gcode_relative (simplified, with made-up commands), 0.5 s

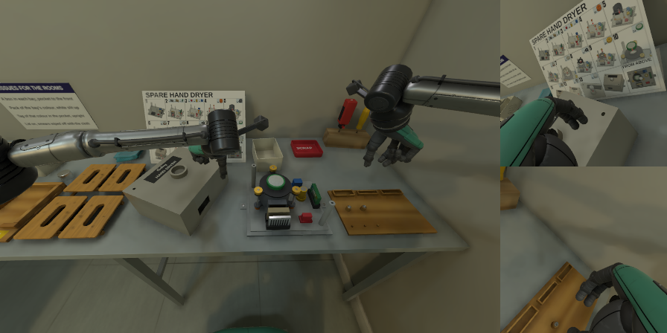R 482 -360 196, 0 0 -100, 15 -99 0, 34, tips 15 22 124, 23 71 125, 7 72 126, -10 40 66, -21 39 60. L 521 86 158, 14 4 -99, -82 -55 -14, 71, tips 16 -4 124, 24 -90 125, 6 -91 125, -10 -40 66, -22 -39 60. Base. Camera 143 -3 484, 75 -3 -66, -3 -100 0

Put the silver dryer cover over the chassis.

T1 G91 G1 X0.0 Y0.0 Z0.0 A0.0 B0.0 C0.0 S34.7
T2 G91 G1 X12.9 Y107.2 Z0.6 A-2.0 B7.2 C2.3 S71.1
